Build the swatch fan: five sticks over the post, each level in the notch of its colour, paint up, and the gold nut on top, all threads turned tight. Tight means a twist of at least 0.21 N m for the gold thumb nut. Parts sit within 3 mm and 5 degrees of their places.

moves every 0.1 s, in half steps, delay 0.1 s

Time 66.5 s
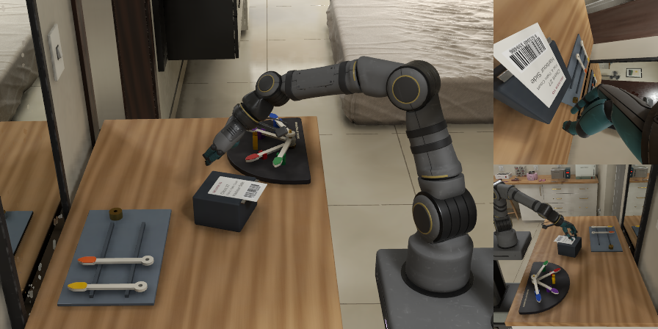C531 R470727632455581538441506419009t512524604i512555605m506537562e573670605

R423500366496470501500
R423500366496470501500
R424500369496468501500
R424498369495468503500
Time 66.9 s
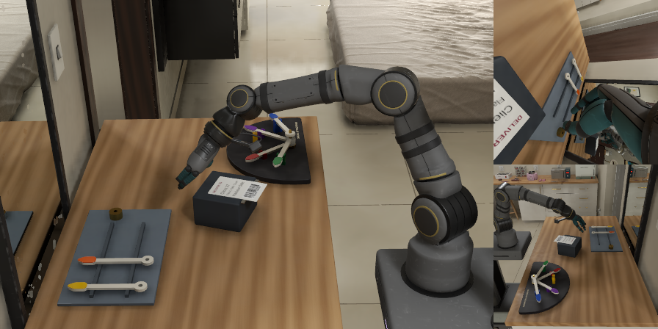C531 R456727608449582528457504410009t512524604i512555605m506537562e563674605

R424500369496468505500
R425500367498470506500
R424502369498470506500
R424504371498470508500
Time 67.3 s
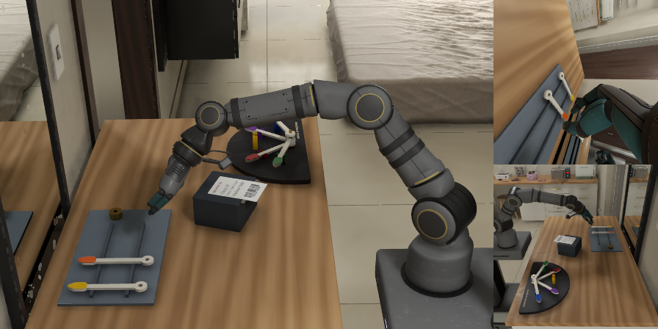C531 R442727584444581516476502403009t512524604i512555605m506537562e549683601

R426514376498470508500
R437534390499474508500
R448552408499480508500
R466558441500486506500
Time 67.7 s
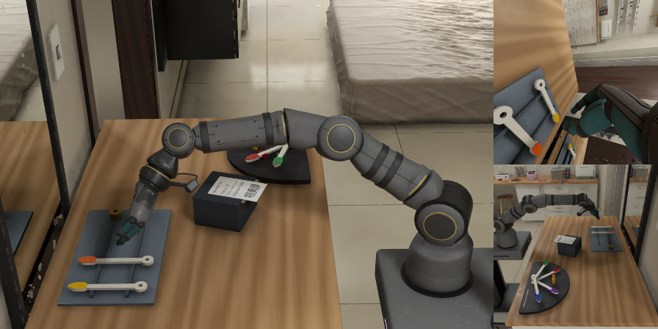C531 R430731562439579505493500400009t512524604i512555605m506537562e534698592

R481552469
R492532491
R498514499
hold
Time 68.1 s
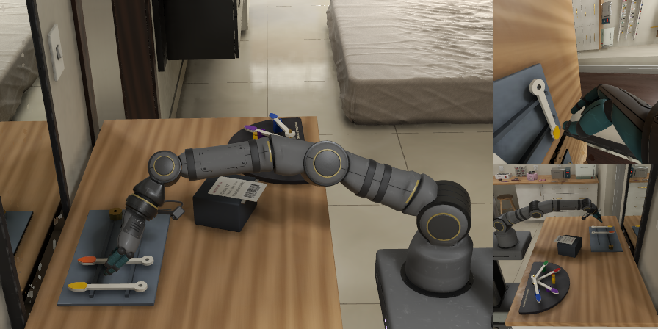C531 R426740556437578502498500400009t512524604i512555605m506537562e531704589

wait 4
R501498503
hold
R501498503
R501498503
